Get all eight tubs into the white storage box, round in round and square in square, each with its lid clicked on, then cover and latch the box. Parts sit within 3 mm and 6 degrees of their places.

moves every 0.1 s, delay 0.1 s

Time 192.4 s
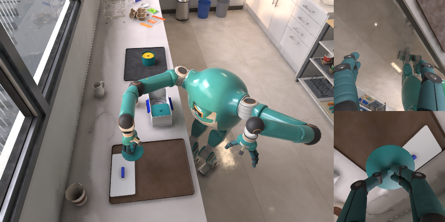C549 R451757414500600500440500420006t500487645i512510647m488510646e457715487 L586738390500600500422500563126t500575645i512426647m488426647e656705396

B463484425
B464484427
B466485432
B469486439
B474488447
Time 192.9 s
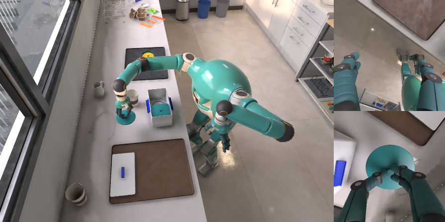C549 R436757480500600500419500442006t500487645i512510647m488510646e464715552 L558738417500600500444500583126t500575645i512426647m488426647e625705402

B479491458
B485493470
B492496483
hold
hold
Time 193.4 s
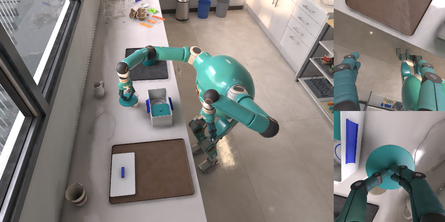C549 R436757507500600500412500452006t500487645i512510647m488510646e471715570 L550737430500600500455500589126t500575645i512426647m488426647e615705405

hold
hold
hold
hold
hold
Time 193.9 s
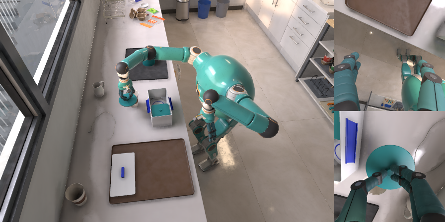C549 R435757506500600500412500452006t500487645i512510647m488510646e470715570 L550738429500600500455500589126t500575645i512426647m488426647e616705405

R502500511500502500500
R505500524500505500500
R507500535500507500500
R509500542500509500500
R510500548500511499500
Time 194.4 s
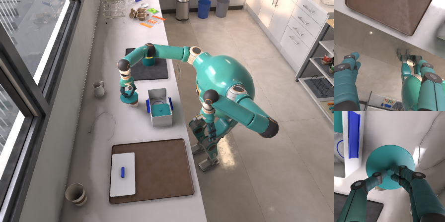C549 R437757515500600500410500457006t500487645i512510647m488510646e469716581 L550738429500600500455500589126t500575645i512426647m488426647e616705405

R511500551500511499500
R511500552500511500500e510497551
R511500552501512499500e514496550
R511500551500510499500e518495549
R511501551500509499500
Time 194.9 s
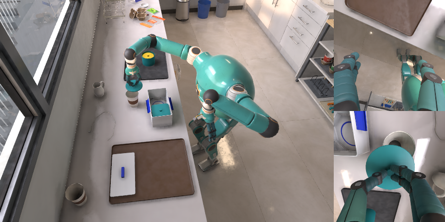C549 R443757543499600500403499478006t500487645i512510647m488510646e473715609 L550738429500600500455500589126t500575645i512426647m488426647e616704405

R510500552501509499500
R510499552501509499500
R511500551500510500500
R511500551500510500500
R511500551500510499500
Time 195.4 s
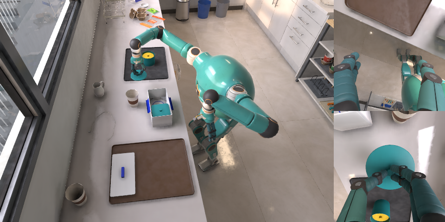C549 R449757571500600500400500495006t500487645i512510647m488510646e487712634 L550738429500600500455500589126t500575645i512426647m488426647e616705405

R510500551500510499500
R510500552500511500500
R511500552500511500500
R511500551501510500500
R510500551501510499500e537493516
